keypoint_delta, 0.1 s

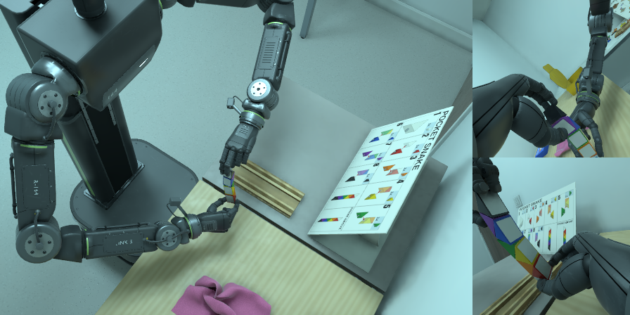R 51 1199 500, 46 42 79, 89 -28 -37, 10, tips 14 23 104, 13 54 105, 5 38 53, -9 36 47, -18 35 43. L 40 1087 545, -18 80 -57, 40 59 70, 36, tips 12 -14 104, 19 -63 106, 4 -63 106, -8 -34 51, -18 -33 46. Base. Camera 1292, 5 88 47, 100 -5 0

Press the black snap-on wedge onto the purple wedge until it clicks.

R500500500509497496491503504t502514496i502486495m500500500r500499500l500500500 L504482514502502503498497496t500500500i500499500m500500500r500501502l500500501 B500500500
